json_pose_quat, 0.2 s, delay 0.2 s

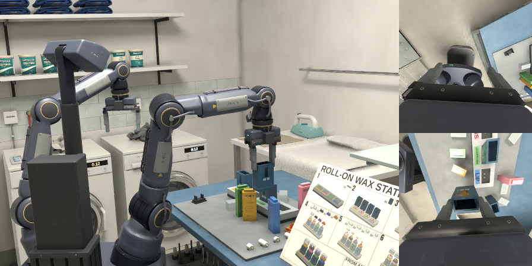R 123 -573 223, 0 0 -100, 49 -87 0, 59. L 373 -55 311, 0 0 -100, 0 -100 0, 110. Base. Camera -1294 -471 622, 98 7 -20, 6 -100 -4
{"right": {"position": [0.123, -0.573, 0.223], "rotation": [0.000, -0.968, -0.251, 0.000], "gripper": 0.059}, "left": {"position": [0.373, -0.055, 0.311], "rotation": [0.001, -1.000, 0.000, 0.001], "gripper": 0.110}, "base": [0.000, 0.000, 0.000]}

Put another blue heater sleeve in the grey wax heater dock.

{"right": {"position": [0.145, -0.571, 0.293], "rotation": [0.001, -0.990, -0.143, 0.001], "gripper": 0.055}, "left": {"rotation": [0.001, -1.000, 0.000, 0.000]}}
